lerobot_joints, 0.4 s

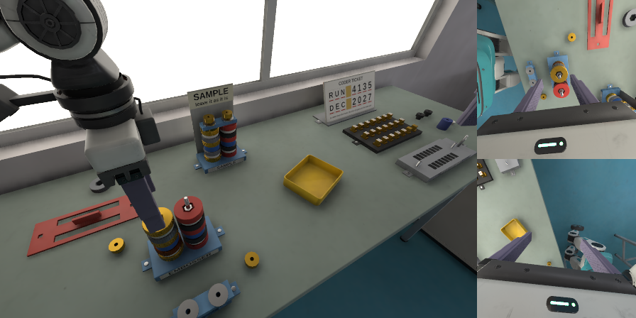R joints 158 68 -121 107 -58 115 -49, 328 -367 1172, 0 0 -100, -100 3 0, 128. L joints 124 36 -104 114 118 -85 6, 373 123 1045, 0 -1 -100, 92 39 -1, 72. Torso joints 352. Base. Head -4 41. Camera 154 -6 1328, 75 -6 -66, -8 -100 0
{"right_j1.pos": 157.8, "right_j2.pos": 68.2, "right_j3.pos": -120.8, "right_j4.pos": 106.5, "right_j5.pos": -57.5, "right_j6.pos": 114.9, "right_j7.pos": -49.3, "right_grip.pos": 100, "left_j1.pos": 123.7, "left_j2.pos": 35.9, "left_j3.pos": -104.1, "left_j4.pos": 113.8, "left_j5.pos": 117.6, "left_j6.pos": -85.1, "left_j7.pos": 6.3, "left_grip.pos": 56, "t1.pos": 351.7, "forward.pos": 0.0, "left.pos": 0.0, "turn_left.pos": 0.0, "pan.pos": -4.4, "tilt.pos": 41.4}

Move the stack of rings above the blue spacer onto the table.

{"right_j1.pos": 157.8, "right_j2.pos": 68.1, "right_j3.pos": -120.8, "right_j4.pos": 106.4, "right_j5.pos": -57.5, "right_j6.pos": 115.0, "right_j7.pos": -49.4, "right_grip.pos": 100, "left_j1.pos": 116.5, "left_j2.pos": 35.7, "left_j3.pos": -110.4, "left_j4.pos": 117.1, "left_j5.pos": 107.4, "left_j6.pos": -76.9, "left_j7.pos": 8.3, "left_grip.pos": 56, "t1.pos": 351.0, "forward.pos": 0.1, "left.pos": 0.0, "turn_left.pos": 0.0, "pan.pos": -4.4, "tilt.pos": 41.4}
